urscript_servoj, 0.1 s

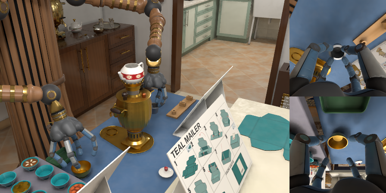R joints 74 71 -121 122 36 -65 20, 576 -316 786, 37 0 -93, 66 70 27, 104, tips 0 -62 179, 62 0 179, 0 62 179, -62 0 179. L joints 49 80 -115 107 72 -70 -27, 606 222 806, 0 0 -100, 0 100 0, 44, tips 0 29 179, 33 -1 179, -1 -35 180, -34 1 180. Torso joints 358. Base. Camera 1306 -900 1504, -50 74 -45, 83 55 -2
servoj([1.2952, 1.2371, -2.1202, 2.1330, 0.6235, -1.1369, 0.3493]) # right
rq_move(119) # right
set_thumb([0.000, -0.062, 0.179]) # right
set_index([0.062, 0.000, 0.179]) # right
set_middle([0.000, 0.062, 0.179]) # right
set_ring([-0.062, 0.000, 0.179]) # right
servoj([0.8594, 1.3901, -1.9993, 1.8688, 1.2528, -1.2272, -0.4699]) # left
rq_move(197) # left
set_thumb([0.000, 0.029, 0.179]) # left
set_index([0.033, -0.001, 0.179]) # left
set_middle([-0.001, -0.035, 0.180]) # left
set_ring([-0.034, 0.001, 0.180]) # left
set_torso([0.358])
set_base([0.000, 0.000, 0.0000])

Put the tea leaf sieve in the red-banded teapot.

servoj([0.8848, 1.4466, -1.9577, 1.9623, 1.2961, -1.2694, -0.3957]) # left
rq_move(216) # left
set_thumb([0.000, 0.022, 0.176]) # left
set_index([0.022, 0.000, 0.175]) # left
set_middle([0.000, -0.024, 0.175]) # left
set_ring([-0.022, 0.000, 0.175]) # left
